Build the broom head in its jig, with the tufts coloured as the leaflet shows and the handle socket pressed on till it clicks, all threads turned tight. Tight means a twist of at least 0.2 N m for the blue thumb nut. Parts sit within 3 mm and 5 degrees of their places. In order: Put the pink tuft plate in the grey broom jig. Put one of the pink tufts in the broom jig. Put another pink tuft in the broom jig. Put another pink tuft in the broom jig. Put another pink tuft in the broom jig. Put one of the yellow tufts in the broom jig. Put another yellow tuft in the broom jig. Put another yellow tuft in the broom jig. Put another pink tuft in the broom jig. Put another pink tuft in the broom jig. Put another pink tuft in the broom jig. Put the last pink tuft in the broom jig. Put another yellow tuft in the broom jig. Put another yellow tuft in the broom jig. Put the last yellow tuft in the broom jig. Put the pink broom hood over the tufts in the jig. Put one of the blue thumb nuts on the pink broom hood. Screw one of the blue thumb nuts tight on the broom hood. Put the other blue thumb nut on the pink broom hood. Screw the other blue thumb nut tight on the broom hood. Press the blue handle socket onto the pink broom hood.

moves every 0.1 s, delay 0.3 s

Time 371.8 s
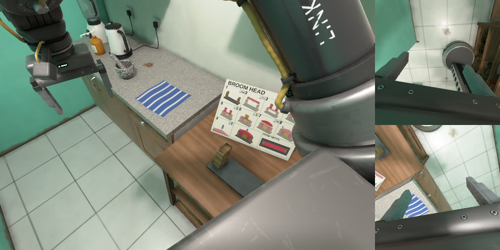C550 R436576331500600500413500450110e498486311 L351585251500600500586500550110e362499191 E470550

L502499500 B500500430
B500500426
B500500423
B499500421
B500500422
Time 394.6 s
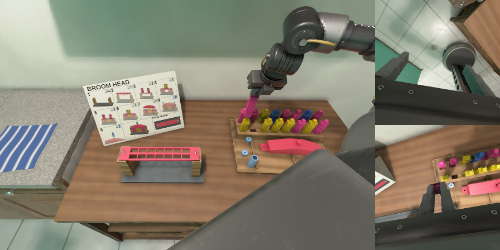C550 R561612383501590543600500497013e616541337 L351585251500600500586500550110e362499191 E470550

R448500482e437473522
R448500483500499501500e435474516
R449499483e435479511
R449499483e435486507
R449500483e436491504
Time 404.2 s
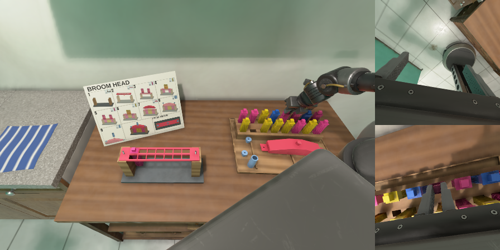C550 R622656403502591542600500497014e629556324 L351585251500600500586500550110e362499191 E470550

R499483500
R499468500
R500454500
R500446500
R499444499
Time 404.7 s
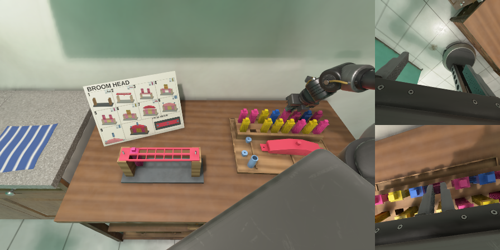C550 R621651403502591542600500497013e630555322 L351585251500600500586500550110e362499191 E470550

R493445497
R484449495
R470460491
R458472486
R450485483
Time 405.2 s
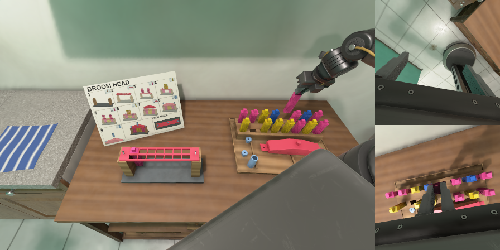C550 R619623402501590543600500497013e635553315 L351585251500600500586500550110e362499192 E470550

R446494482
R445499482
R445501482
R445501481
R444501481e477490528 Le501500500
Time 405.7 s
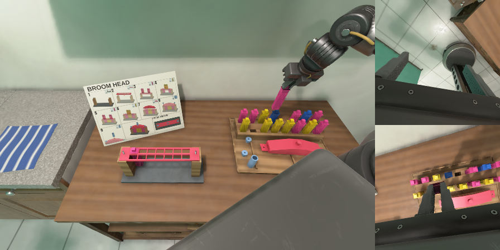C550 R596612394502590543600499497013e633551318 L351585251500600500586500550110e362499192 E470550

R444501481500499501500e473484530
R446499481500499500500e468478532
R446500480e461471534
R446500481e453467534
R446500481e445462532
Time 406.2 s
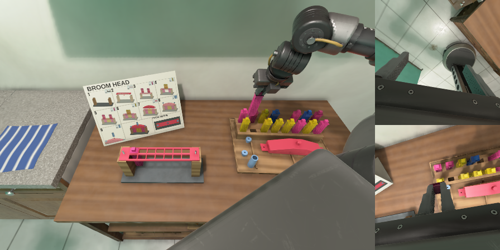C550 R566612384501590543600500498013e622546331 L351585251500600500587500550110e362499191 E470550

R446500481e438462529
R447499481e433462523
R447500481e430469518
R447500481e432480514
R446500481499499501500e431485508
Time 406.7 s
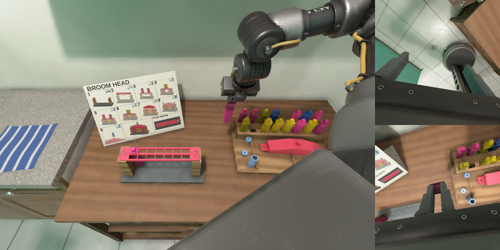C550 R538612374501590543600499498013e595528349 L351585251500600500587500550110e362499191 E470550

R446500481e429480500
R447500481e431482494
R447499481
R447499481500499500500
R447499481
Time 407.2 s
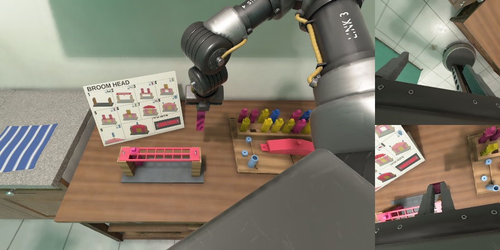C550 R509612363501591542600500499013e556515355 L351585251500600500587500550110e362499191 E470550

R447500481
R447500482e449501482
R447500482e450495475
R450499482e453492471
R454500483e459498474
